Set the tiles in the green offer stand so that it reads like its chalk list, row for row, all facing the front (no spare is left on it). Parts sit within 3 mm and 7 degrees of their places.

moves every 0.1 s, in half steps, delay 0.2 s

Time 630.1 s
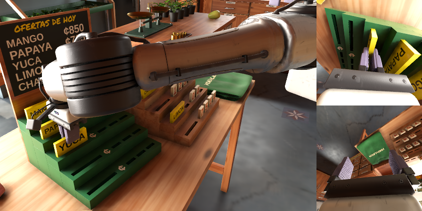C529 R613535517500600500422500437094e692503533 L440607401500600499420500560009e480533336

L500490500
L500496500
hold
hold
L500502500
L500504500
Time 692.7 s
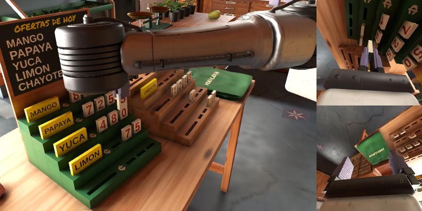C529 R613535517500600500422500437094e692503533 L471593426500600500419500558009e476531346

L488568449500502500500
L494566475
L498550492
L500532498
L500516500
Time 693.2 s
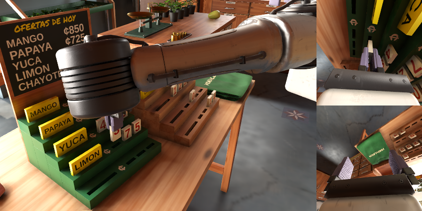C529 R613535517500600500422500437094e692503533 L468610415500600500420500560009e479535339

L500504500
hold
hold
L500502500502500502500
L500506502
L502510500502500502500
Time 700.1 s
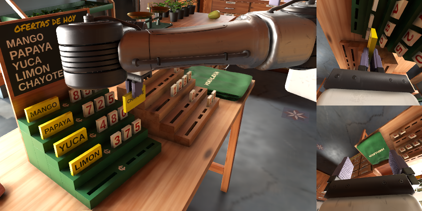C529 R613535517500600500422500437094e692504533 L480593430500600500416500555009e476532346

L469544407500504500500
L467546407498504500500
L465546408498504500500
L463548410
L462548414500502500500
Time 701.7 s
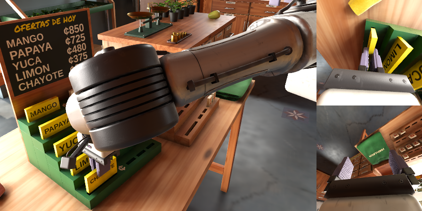C529 R613535517500600500422500437094e692504533 L463620383500600500420500560009e491532319

L498510502
L500510500
L500512500
L500514500
L500510500
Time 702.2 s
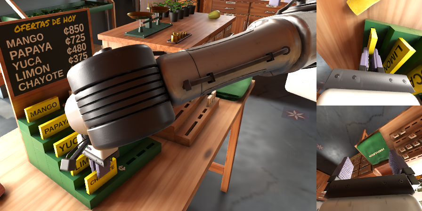C529 R613535517500600500422500437094e692504533 L463623383501600500420500560009e490532320

L500508500
hold
hold
hold
L500500500500500500513
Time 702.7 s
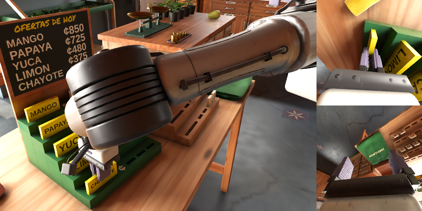C529 R613535517500600500422500437094e692504533 L463625383500600500420500560009e489533321

hold
hold
hold
hold
hold
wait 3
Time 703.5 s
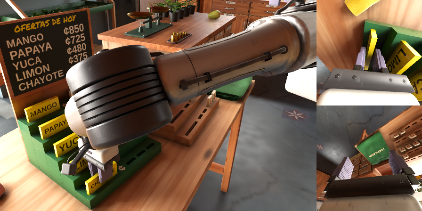C529 R613535517500600500422500437094e692504533 L463625383500600500420500560022e489533321

hold
L500476502
L506454509
L523450536500498500500
L544456566500496500500
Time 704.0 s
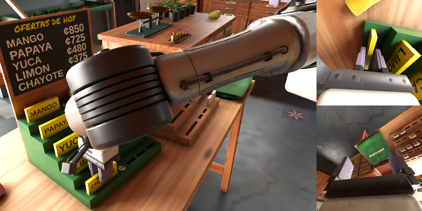C529 R613535517500600500422500437094e692504533 L463621384500600500420500560022e490532319

L554460584500494500500
L556464586500494500500
L556468586500496500500e465504555
L559472587502496500500e464502566
L559476587502496500500e464502576
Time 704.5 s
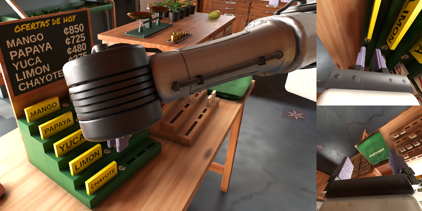C529 R613535517500600500422500437094e692503533 L475610403500600500417500556022e484533330

L561482587500496498500
L561486587500496498500
L563490588500496500500
L561490589500496500500
L559492589500496500500
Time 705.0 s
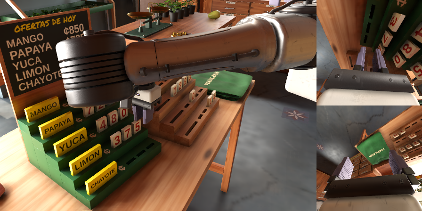C529 R613535517500600500422500437094e692504533 L492604427500600500415500553022e475535353

L559492589500496500500e491506613
L561492589500496500500e497502613
L559492589502496500500e505500612
L559492589e512508608
L559494589500498500500e518508605
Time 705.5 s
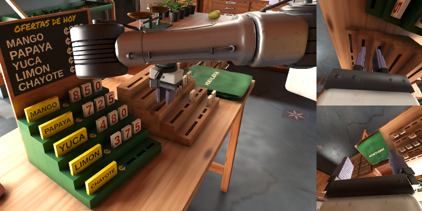C529 R613536517500600500422500437094e692504533 L509602452500600500413500550022e472537384

L559496589500496500500e526508605
L559498589e534510603
L558500585e539506598
L552502574500498500500
L540502561
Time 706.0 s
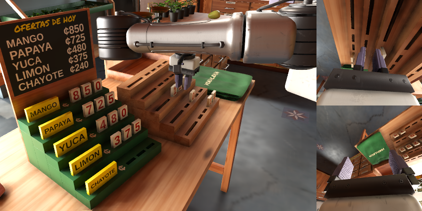C529 R613535517500600500422500437094e692504533 L525601477500600500412500547022e480539413

L524512535
L512520516
L503514503
L500504500
hold
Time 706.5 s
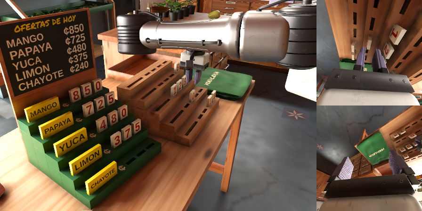C529 R613535517500600500422500437094e692504533 L533604488500600499412500547022e486542423

hold
L500524500502498500500
L498550500
L500556498
L502548500500500500478
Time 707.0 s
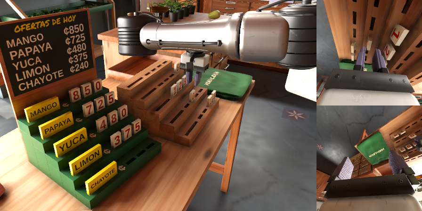C529 R613535517500600500422500437094e692504533 L532608488500600500411500546022e486545423

L500532500
L500516500
hold
hold
hold
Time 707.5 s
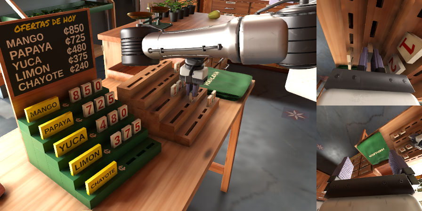C529 R613535517500600500422500437094e692504533 L533617488500600500411500546010e487549423

hold
L500480500
L497456497
L490436482500504500500e480456482
L479430462500506500500
L467442438500506500500
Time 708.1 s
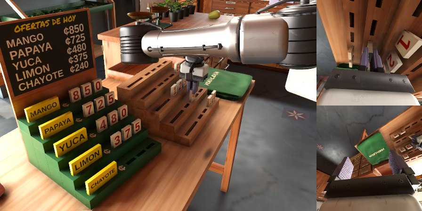C529 R613535517500600500422500437094e692504533 L532611487500600500411500546009e485544421

L458464421498506500500
L453486412498506500500
L451502413500506500500
L450514415500506500500e474494401
L448520417498506500500
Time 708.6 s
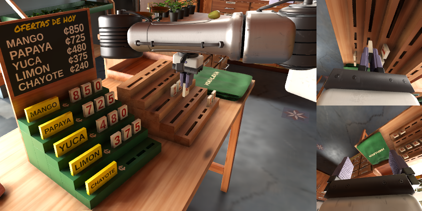C529 R613535517500600500422500437094e692504533 L522600468500600501414499551009e475538399

L448524417498506500500
L448526417500506500500
L446528418500506500500
L447530420498504500500
L448536426498504500500
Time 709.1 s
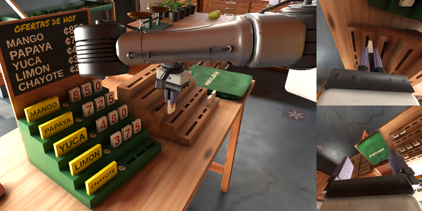C529 R613535517500600500422500437094e692504533 L508606445500600501417499556009e472538371

L450540431500504500500e511496422
L456538442
L466534457500502500500
L484530477
L496524493
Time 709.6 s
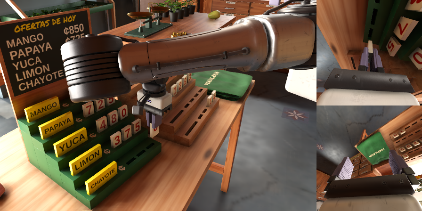C529 R613535517500600500422500437094e692504533 L494616426500600500419500559009e475539352

L498512500
hold
L500500500
hold
hold
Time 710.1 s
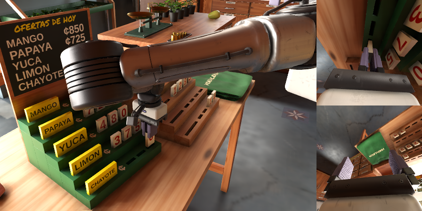C529 R613535517500600500422500437094e692504533 L493620424500600500420500559009e475540352

L502504500
L502510500502500500500
L500512500
L500510500
L500510500
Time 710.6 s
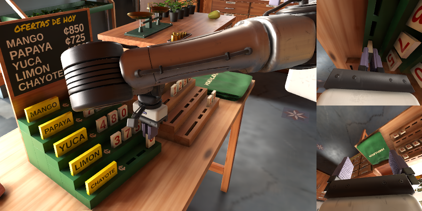C529 R613535517500600500422500437094e692504533 L493622424500600501420500559009e475540352

L500512500
L500512500
L500510500
L500506500
hold
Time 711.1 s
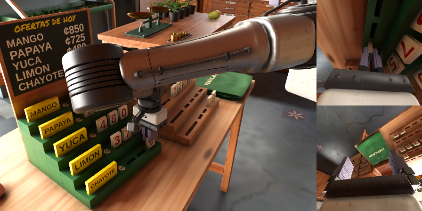C529 R613535517500600500422500437094e692504533 L493625424500600501420500559009e475542353

hold
L500500502500500500513
hold
hold
hold
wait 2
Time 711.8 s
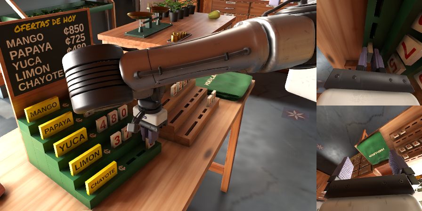C529 R613535517500600500422500437094e692504533 L493625424500600501420500559022e475542353

hold
hold
hold
hold
L500478498
L506454499500498500500
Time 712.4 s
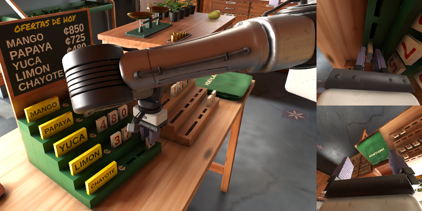C529 R613535517500600500422500437094e692504533 L493625424500600501420500559022e475542353

L527440500500496500500
L555438506500494500500
L575454524500494500500e490494539
L584476545500494500500e485504577
L580490562500494500500
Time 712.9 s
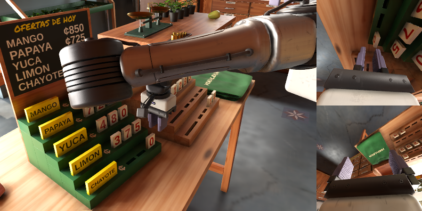C529 R613536516500600500422500437094e692504533 L504611426500600501417499556022e475538354

L574496571
L567496577498496498500
L560494585500494498500
L555492588500496500500e514508616
L553492588500496500500e519504611
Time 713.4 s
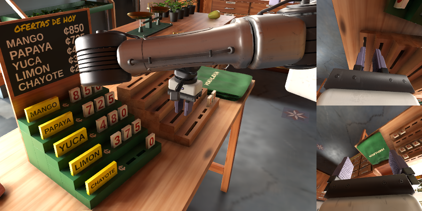C529 R613535517500600500422500437094e692504533 L523609446500600500415500552022e473543384

L551496589500496500500e528510606
L552500587e535514601
L555502588500498500500e541512597
L555504588500496500500e546512592
L552506587e550510587
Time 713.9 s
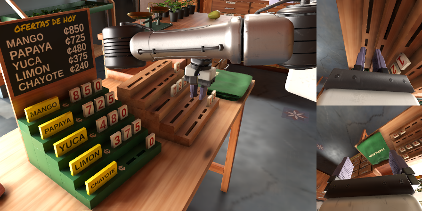C529 R613535517500600500422500437094e692504533 L538608471500600500413500549022e482546414

L552504587502498500500e554508582
L551502589502498500500e557506577
L548500585
L541502573500498500500
L534506558
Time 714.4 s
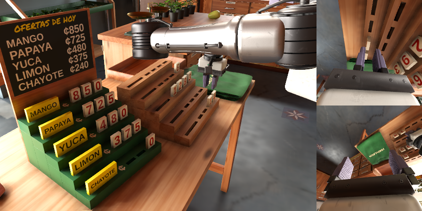C529 R613535517500600500422500437094e692504533 L552609495500600500412500547022e497548436

L520512534
L507518513
L500514502
L500506500
hold
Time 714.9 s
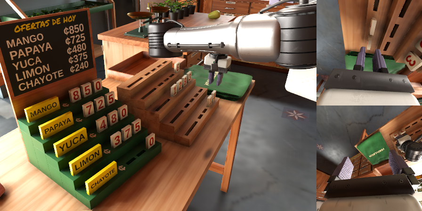C529 R613535517500600500422500437094e692504533 L557612503500600499412500547022e504551443

hold
L498524500
L498548500502498500500
L502556498
L502550498500500500478
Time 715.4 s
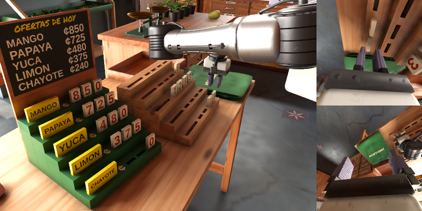C529 R613535517500600500422500437094e692504533 L557617503500600500411500546022e505554443

L500532500
L500514502
hold
hold
hold
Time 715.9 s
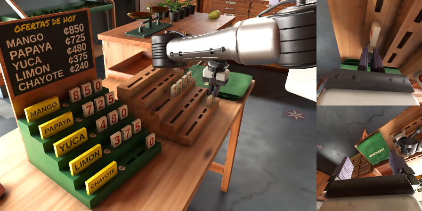C529 R613535517500600500422500437094e692504533 L557625503500600500411500546010e507558442

hold
L500478500e495482503
L498452498e489466505
L492424494500502500500
L484412483500506500500
L467420462500506500500
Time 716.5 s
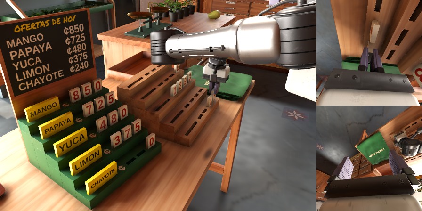C529 R613535517500600500422500437094e692504533 L557618503500600500411500546009e504552442

L450438444500506500500
L439460428498506500500
L435474422498506500500e438474424
L435484420e440478415
L434490419498504500500e445484410
